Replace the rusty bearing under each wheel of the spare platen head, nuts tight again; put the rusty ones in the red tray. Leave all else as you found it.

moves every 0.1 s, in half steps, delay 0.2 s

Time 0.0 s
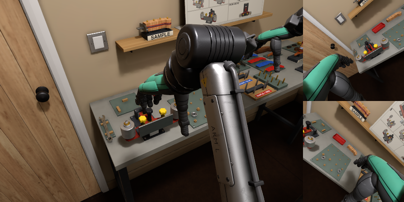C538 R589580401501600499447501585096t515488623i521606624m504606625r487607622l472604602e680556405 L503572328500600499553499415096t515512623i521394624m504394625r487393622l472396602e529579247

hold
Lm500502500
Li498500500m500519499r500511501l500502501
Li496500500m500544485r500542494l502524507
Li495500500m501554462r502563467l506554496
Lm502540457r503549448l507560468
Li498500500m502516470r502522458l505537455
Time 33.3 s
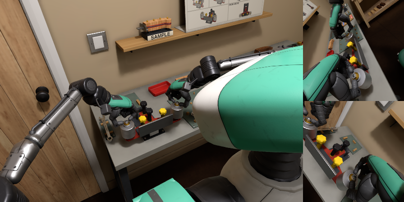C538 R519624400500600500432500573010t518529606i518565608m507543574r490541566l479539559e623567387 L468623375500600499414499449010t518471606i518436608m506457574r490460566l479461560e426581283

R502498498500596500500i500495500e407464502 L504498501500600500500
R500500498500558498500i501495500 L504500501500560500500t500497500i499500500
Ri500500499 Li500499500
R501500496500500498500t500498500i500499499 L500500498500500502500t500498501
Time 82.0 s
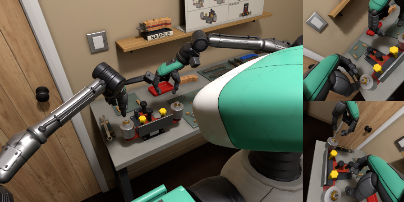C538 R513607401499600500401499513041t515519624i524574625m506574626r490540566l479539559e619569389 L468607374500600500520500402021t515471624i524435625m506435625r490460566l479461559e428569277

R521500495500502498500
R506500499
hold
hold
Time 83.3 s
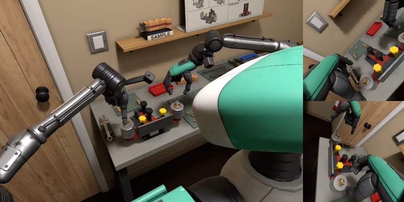C538 R519607400500600500401500515041t515519624i524574625m506574626r490540566l479539559e625570387 L468607374500600500520500402069t515511623i516398625m506457579r490460566l479461559e428569277

hold
hold
hold
L500502500500516500500t500498501i500507502
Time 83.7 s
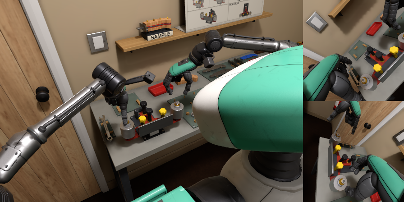C538 R519607400500600500401500515041t515519624i524574625m506574626r490540566l479539559e625570387 L468607374500600500520500402071t515512623i515395624m506457575r490460566l479461559e428569277

L500506500500536500500t500492502i500513502
L500510500500560500500t500488501i500516498
L500514500500580500500t500487501i500511495
L500516502502590500500t500491500i500510487e495524505
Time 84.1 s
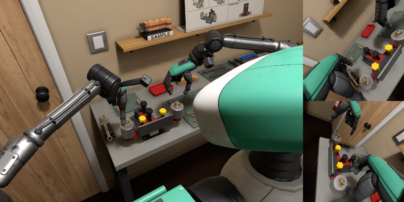C538 R519607400500600500401500515041t515519624i524574625m506574626r490540566l479539559e625570387 L468608374500600500502500400062t515508624i515405626m506457574r490460566l479461559e428570276

L500516502502594500500i501511485e497518520
L502516502502594500500t500499497i501510488e499520538
L502516502502594500500t500495493i501510495e503518553
L502518500500594500500t500489485i501509499e508516562
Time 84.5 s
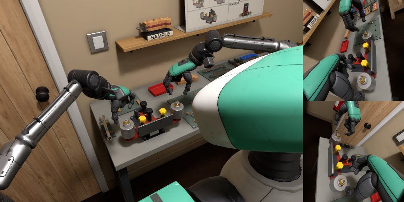C538 R519607400500600500401500515041t515519624i524574625m506574626r490540566l479539559e625570387 L468612375500600500433500426041t515496624i516424609m506457574r490460566l479461559e427577279

L502516502500594502500t500489484i500505500e514512573
L502516502502592502500t501491489i501505500e521508582
L502518500500590500500t501491495i500504500e526510578
L502516500500580500500t501490498e527508568
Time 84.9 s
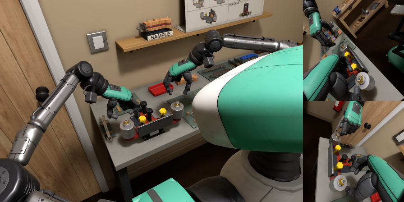C538 R519607400500600500401500515041t515519624i524574625m506574626r490540566l479539559e625570387 L468615375500600500403500477025t516484609i517431608m506457574r490460566l479461559e428579290

L502518500500564500500t500495499i500503499e525506556
L500520502500540502500t501491497i502512495m500500498r500500498l500500498
L500524500500518502500t500499500i500501500m500499500r500500501l500500501
L500516498t501498501m500500501r500500501l500500501
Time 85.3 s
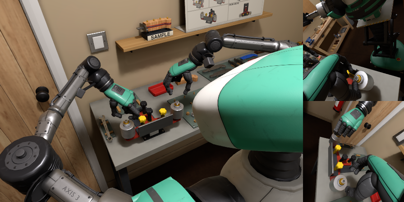C538 R519607400500600500401500515041t515519624i524574625m506574626r490540566l479539559e625570387 L469619375501600500405501530013t517474606i518436607m506457574r490460566l479461559e433581304

Lt500500501i499494502
hold
hold
L500500500
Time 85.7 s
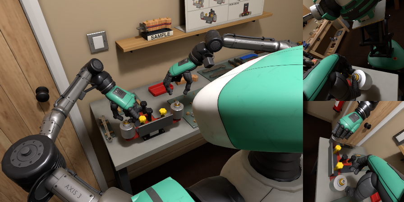C538 R519607400500600500401500515041t515519624i524574625m506574626r490540566l479539559e625570387 L469622375500600500406500534010t517471606i518435607m506457575r490460566l479461560e434582306

hold
L498500502
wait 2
L502500500
hold
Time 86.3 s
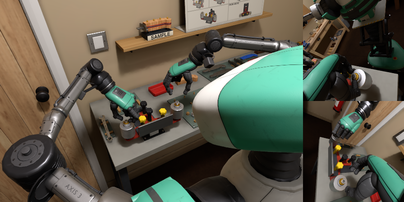C538 R519607400500600500401500515041t515519624i524574625m506574626r490540566l479539559e625570387 L468622375500600500406500534010t517471606i518435607m506457575r490460566l479461560e434582307

L500500500500498500500t500498500i500502500
L500502500500488500500t500496500i500505500
L500502500500480500500t500496500
L500502500500484500500t500497500i500505500
